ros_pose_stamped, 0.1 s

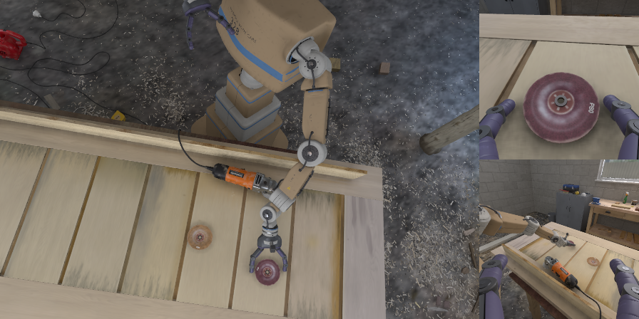R 274 21 1307, 16 94 -29, 99 -17 -1, 126, tips 0 -74 146, 0 74 147. L 488 715 830, 47 67 -57, 82 -57 0, 113, tips 0 65 146, 0 -65 146. Camera 747 646 2216, -30 -24 -93, -79 60 10
right_pose: {position: {x: 0.2744, y: 0.0207, z: 1.3071}, orientation: {x: -0.616, y: -0.517, z: -0.452, w: 0.387}}
right_gripper: {position: 0.1261}
right_thumb: {thumb_x: 0.0000, thumb_y: -0.0744, thumb_z: 0.1461}
right_index: {index_x: 0.0000, index_y: 0.0736, index_z: 0.1467}
left_pose: {position: {x: 0.4881, y: 0.7153, z: 0.8302}, orientation: {x: -0.786, y: -0.410, z: -0.411, w: 0.213}}
left_gripper: {position: 0.1129}
left_thumb: {thumb_x: 0.0000, thumb_y: 0.0649, thumb_z: 0.1463}
left_index: {index_x: 0.0000, index_y: -0.0647, index_z: 0.1464}

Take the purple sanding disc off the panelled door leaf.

right_pose: {position: {x: 0.2745, y: 0.0207, z: 1.3071}, orientation: {x: -0.615, y: -0.517, z: -0.452, w: 0.387}}
left_pose: {position: {x: 0.4884, y: 0.7151, z: 0.8300}, orientation: {x: -0.786, y: -0.410, z: -0.411, w: 0.213}}
left_gripper: {position: 0.1014}
left_thumb: {thumb_x: 0.0000, thumb_y: 0.0590, thumb_z: 0.1463}
left_index: {index_x: 0.0000, index_y: -0.0577, index_z: 0.1464}
